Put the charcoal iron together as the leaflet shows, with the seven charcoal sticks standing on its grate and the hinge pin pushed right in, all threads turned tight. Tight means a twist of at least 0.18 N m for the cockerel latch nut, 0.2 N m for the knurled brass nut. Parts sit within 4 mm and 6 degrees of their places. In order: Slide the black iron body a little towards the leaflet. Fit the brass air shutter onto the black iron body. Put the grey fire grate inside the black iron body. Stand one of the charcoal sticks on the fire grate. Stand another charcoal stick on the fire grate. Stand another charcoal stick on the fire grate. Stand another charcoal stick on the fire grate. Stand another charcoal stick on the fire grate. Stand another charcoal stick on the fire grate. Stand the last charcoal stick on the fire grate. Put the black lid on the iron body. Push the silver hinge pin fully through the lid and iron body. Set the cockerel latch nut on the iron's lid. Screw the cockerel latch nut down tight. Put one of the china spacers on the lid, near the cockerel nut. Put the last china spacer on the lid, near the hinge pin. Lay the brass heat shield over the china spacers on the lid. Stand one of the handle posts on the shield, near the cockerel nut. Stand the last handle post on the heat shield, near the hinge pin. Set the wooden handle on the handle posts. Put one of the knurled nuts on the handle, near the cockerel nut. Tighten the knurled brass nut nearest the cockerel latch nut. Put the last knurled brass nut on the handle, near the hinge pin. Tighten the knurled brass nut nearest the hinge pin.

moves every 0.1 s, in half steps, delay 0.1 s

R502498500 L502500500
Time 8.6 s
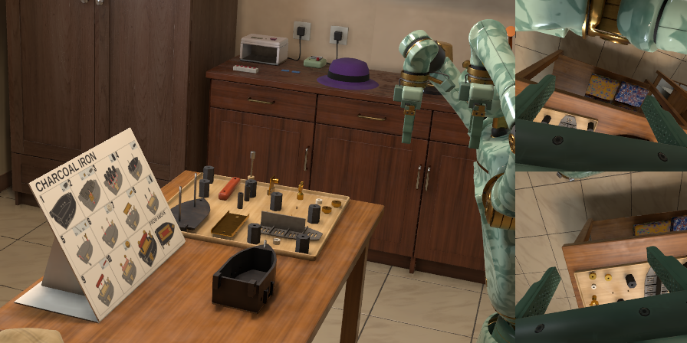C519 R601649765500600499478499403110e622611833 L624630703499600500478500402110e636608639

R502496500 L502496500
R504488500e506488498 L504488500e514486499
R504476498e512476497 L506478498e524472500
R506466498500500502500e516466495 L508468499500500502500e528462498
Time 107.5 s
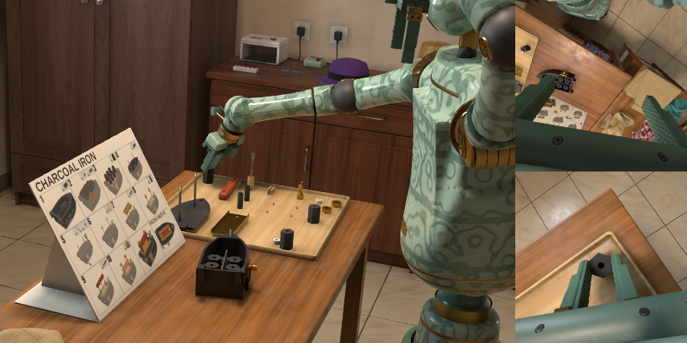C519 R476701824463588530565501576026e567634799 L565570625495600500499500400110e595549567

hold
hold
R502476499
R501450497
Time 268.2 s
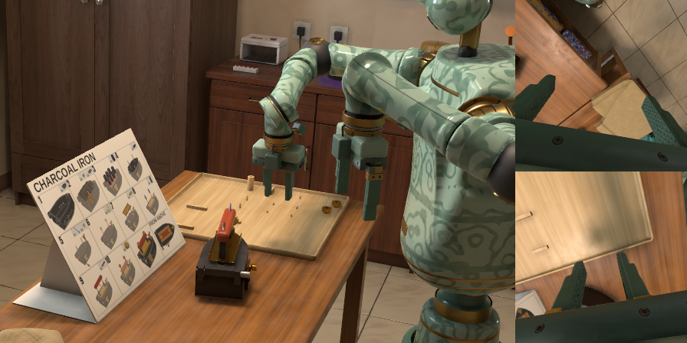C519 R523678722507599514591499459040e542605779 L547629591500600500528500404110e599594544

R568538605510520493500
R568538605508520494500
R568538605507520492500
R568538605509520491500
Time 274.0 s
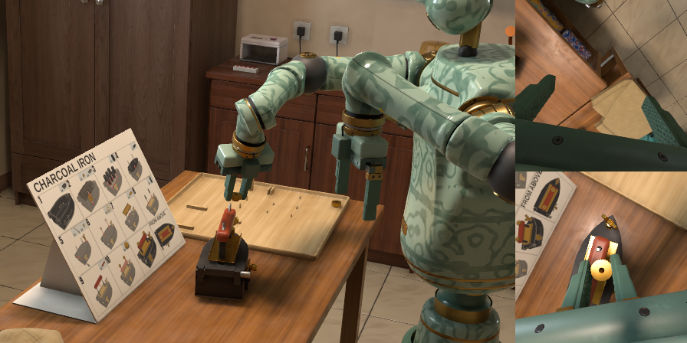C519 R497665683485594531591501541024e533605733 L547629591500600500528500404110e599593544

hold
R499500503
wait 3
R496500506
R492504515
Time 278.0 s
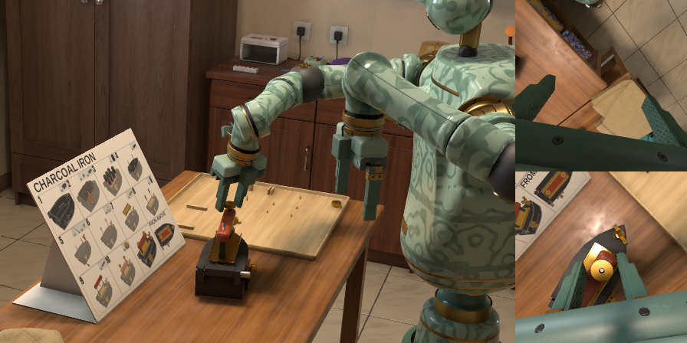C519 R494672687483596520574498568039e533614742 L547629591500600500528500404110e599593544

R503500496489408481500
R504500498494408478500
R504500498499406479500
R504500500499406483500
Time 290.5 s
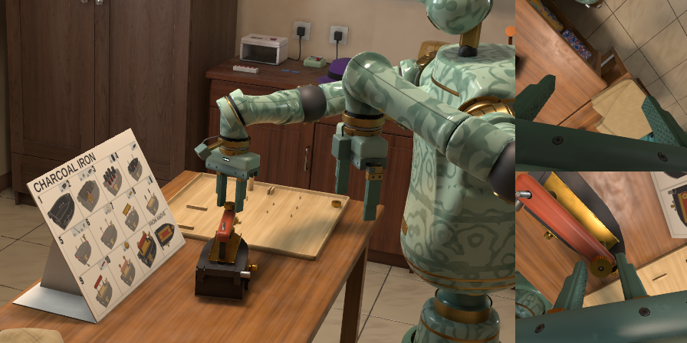C519 R495673686500600500418500557037e536627746 L547629591500600500528500404110e599593544

R500500500500500500475
hold
hold
hold
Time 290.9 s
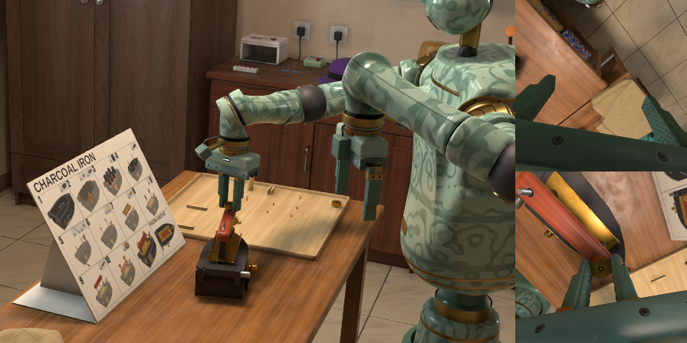C519 R495673686500600500417500556024e536627746 L547629591500600500528500404110e599593544

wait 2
R502498499500532500500
R502498499500566500500
R502498499500592500500
R502498499499604498500
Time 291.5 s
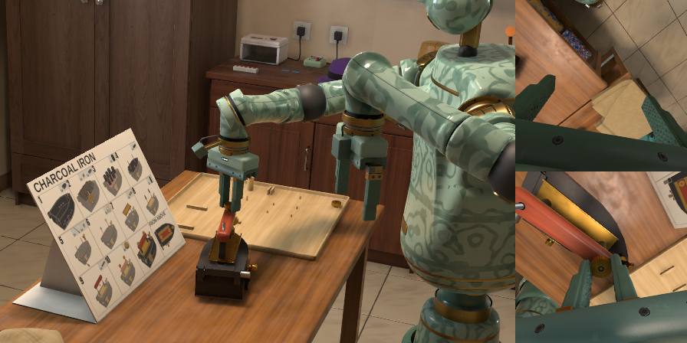C519 R495673686500600500433500574024e536625746 L547629591500600500528500404110e599593544

R502498499497610499500
R502498499497612499500
R502498499497612499500
R502498499497610499500
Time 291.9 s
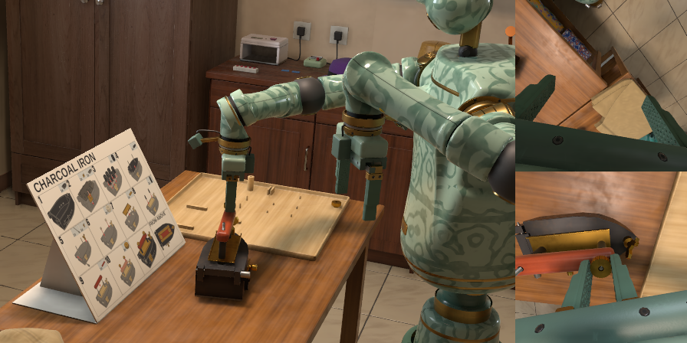C519 R495673686499600501506499600024e535621747 L547629591500600500528500404110e599593544

R502498499497610499500
R502498499496612497500
R502498499496612497500
R502498499497610499500
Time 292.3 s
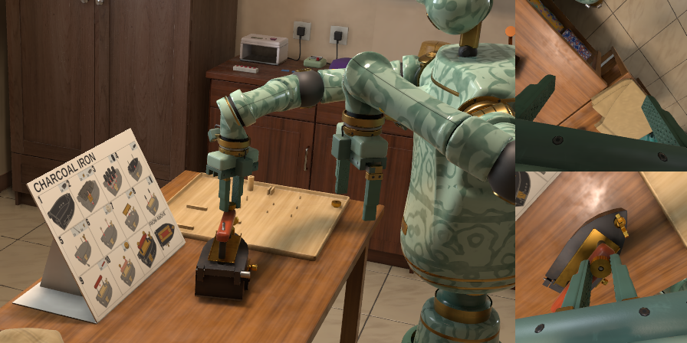C519 R495673686500600501578500563024e534617748 L547629591500600500528500404110e599593544

R502498499499612498500
R503498501499612498500e496470502
R503498501499612498500
R503498501499610498500
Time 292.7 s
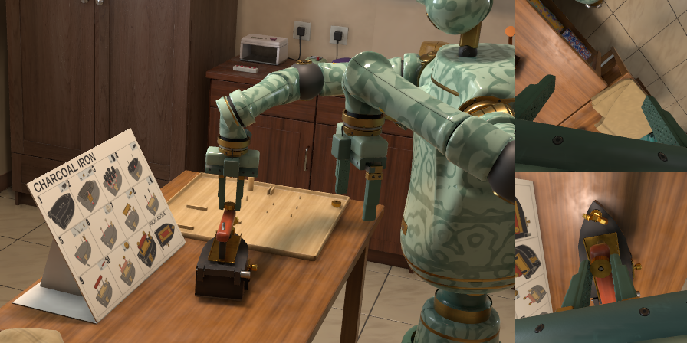C519 R495673686500600500599500485024e533612748 L547629591500600500528500404110e599593544

R502498499499610498500
R502498499499610498500
R502500499496610497500
R504500498496610497500
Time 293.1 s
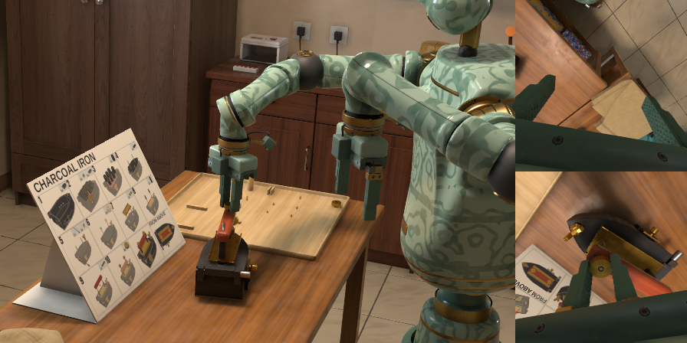C519 R494673686500600501557501418024e533606747 L547629591500600500528500404110e599593544

R504498498497598499500
R504498498497580499500
R504498498497546499500
R504498498497510499513
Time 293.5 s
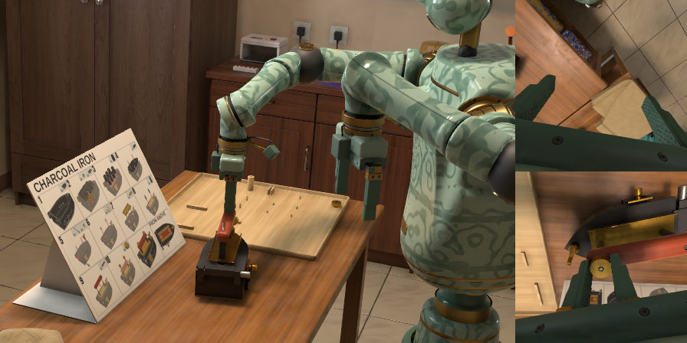C519 R494673686499600501488501401024e533602747 L547629591500600500528500404110e599593544

R504498498497470499500
R502498499499436498500
R499500503500410500500
R501500502501396502500e500520504
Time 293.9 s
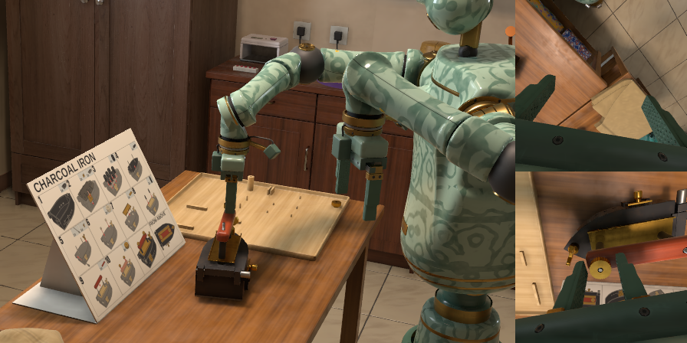C519 R495673686500600500504500400037e533603747 L547628591500600500528500404110e599593544

R501500502501390502500
R500498500501390502500
R500500500501390502500
R500500500501388502500
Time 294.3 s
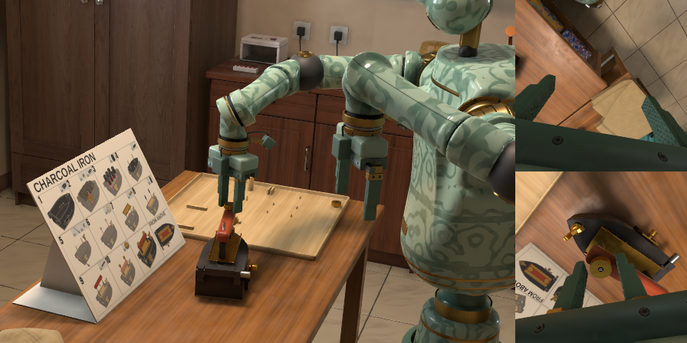C519 R495673686500600500575500433037e533608748 L547629591500600500528500404110e599593544

R503500501501388502500
R501498502501390502500
R500500500501390502500
R500500500501390502500
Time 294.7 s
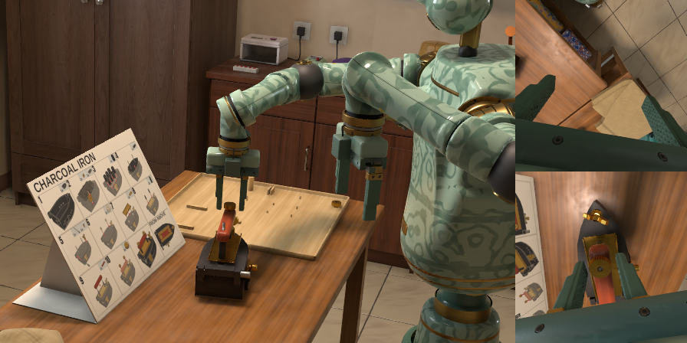C519 R495673686500600500600500510037e533614748 L547629591500600500528500404110e599593544

R500500500501388502500
R502500499501388502500
R502498499501390502500
R500498500501390502500
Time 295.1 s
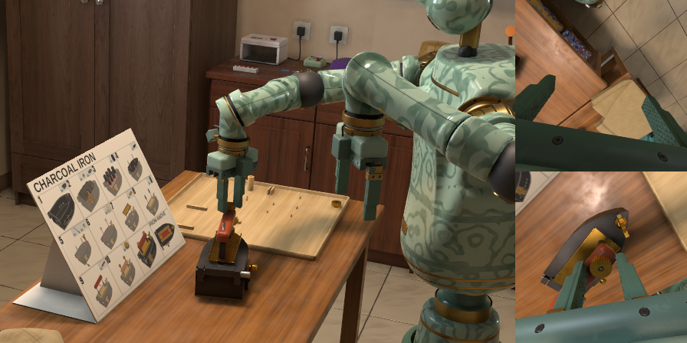C519 R495673686501600500560500580037e534619748 L547629591500600500528500404110e599593544

R501500502501388502500
R501500502501388502500
R502500499501388502500
R502500499501392502500
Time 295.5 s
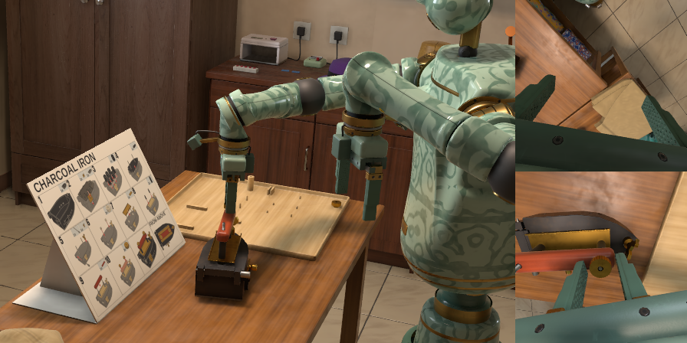C519 R495673686500600500482500598037e535623747 L547629591500600500528500404110e599593544

R500500500501404502500
R501498502501420502500
R501500502500454500500
R500500500500484500500
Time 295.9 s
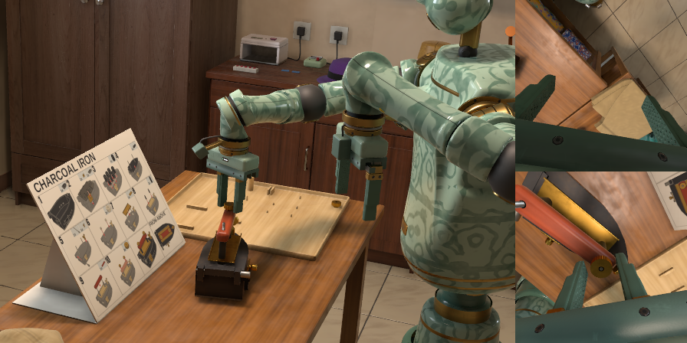C519 R495673686500600500422500562037e536626746 L547629591500600500528500404110e599593544

hold
R502498499500500500475
hold
hold
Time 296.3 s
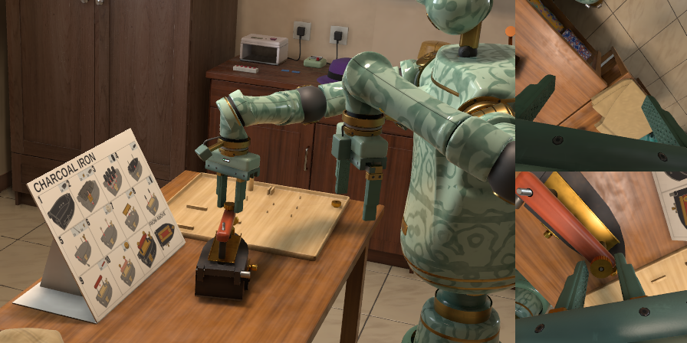C519 R495673686500600500417500556025e536627746 L547629591500600500528500404110e599593544

hold
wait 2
R503498501500532500500
R502498499500568500500
R502498499497592499500
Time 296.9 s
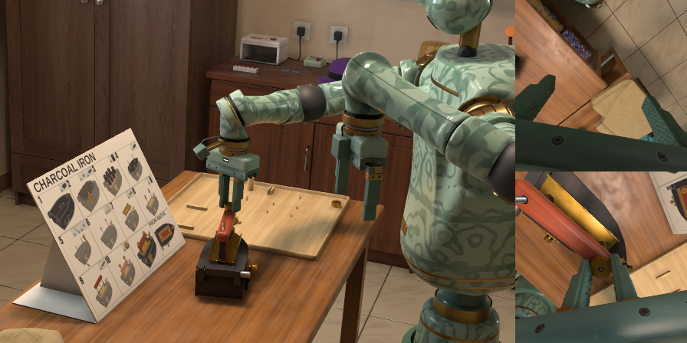C519 R495673686500600500427500569024e536626746 L547629591500600500528500404110e599593544

R502498499497604499500
R502498499499610498500
R502498499499612498500
R502498499497612499500
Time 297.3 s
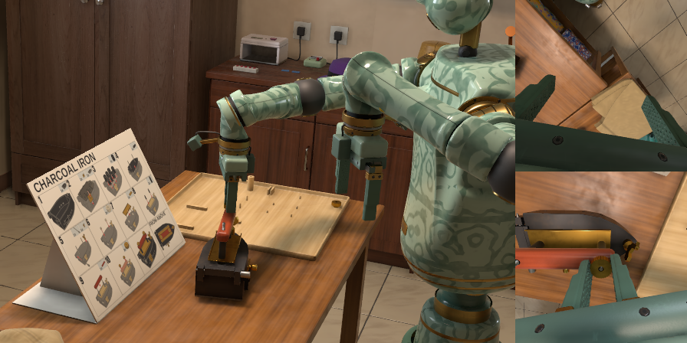C519 R495673686500600501496499600024e535622747 L547629591500600500528500404110e599593544

R502498499497610499500
R502498499497610499500
R502498499497612499500
R502498499497612499500
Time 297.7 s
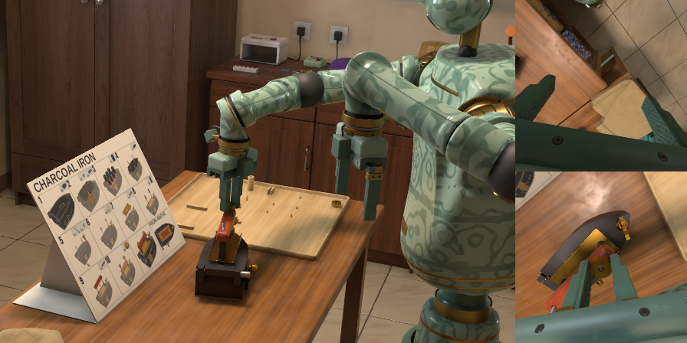C519 R495673686500600501571499571024e534618747 L547629591500600500528500404110e599593544

R502498499497612499500
R502498499497610499500
R502498499497610499500
R502498499497610499500e497472504
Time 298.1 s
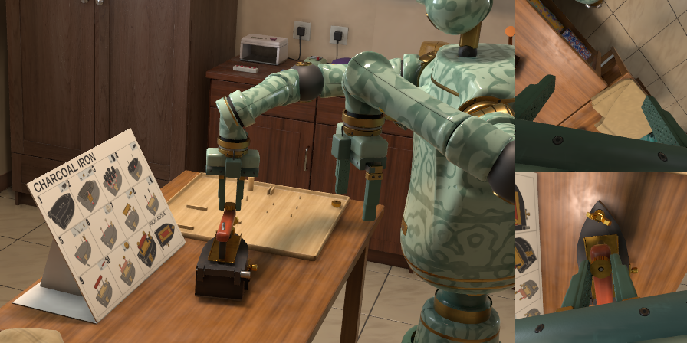C519 R495673686500600501600500496024e533614748 L547629591500600500528500404110e599593544

R502498499497610499500
R502498499499612498500
R502498499499612498500
R502498499497610499500
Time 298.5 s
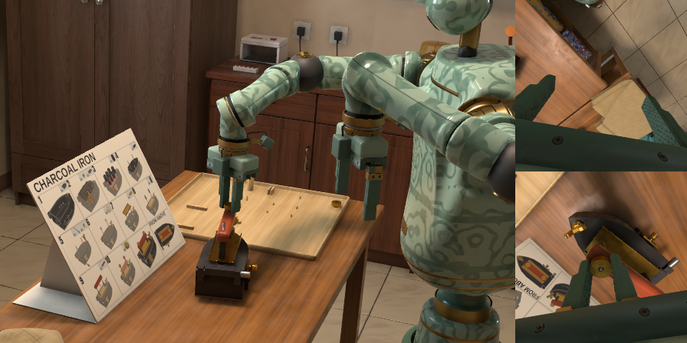C519 R495673686500600501564501423024e533608748 L547629591500600500528500404110e599593544

R502498499496608497500
R502498499496598497500
R502498499497580499500
R502498499497546499500
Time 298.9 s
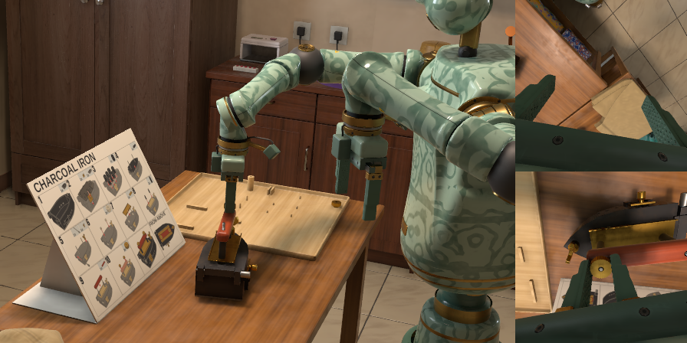C519 R495673686500600501494501400024e533603747 L547629591500600500528500404110e599593544

R502498499497512499513
R502498499498470501500
R502498499498436501500
R501500502500410500500
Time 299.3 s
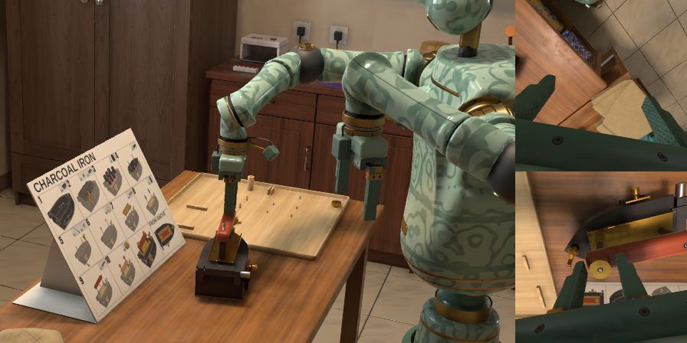C519 R495673686500600500497500400037e533603747 L547629591500600500528500404110e599593544

R501500502501396502500
R500500500501390502500
R500500500501390502500e500518500
R501500502501390502500
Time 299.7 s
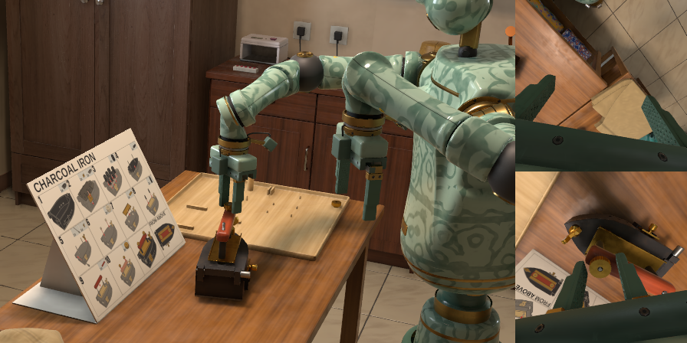C519 R495673686500600500567499426037e533608748 L547629591500600500528500404110e599593544

R501498502501388502500
R503500501501388502500
R500500500501390502500
R500500500501390502500
